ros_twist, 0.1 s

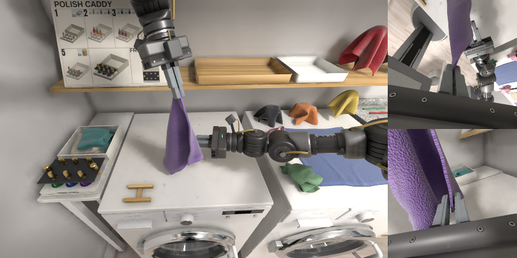R 535 -17 151, 21 97 -12, 98 -22 0, 11. L 505 16 356, -32 -24 -92, 61 -79 0, 3. Base. Head -3 41. Camera 134 -5 558, 75 -4 -66, -5 -100 0

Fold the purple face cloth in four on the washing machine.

right_twist: {linear: {x: 0.000, y: 0.000, z: 0.000}, angular: {x: 0.00, y: 0.00, z: 0.00}}
right_gripper: {position: 0.005}
left_twist: {linear: {x: 0.000, y: 0.000, z: 0.000}, angular: {x: 0.00, y: 0.00, z: 0.00}}
left_gripper: {position: 0.000}
cmd_vel: {linear: {x: 0.000, y: 0.000}, angular: {z: 0.00}}
head: {pan: 0.00, tilt: 0.00}
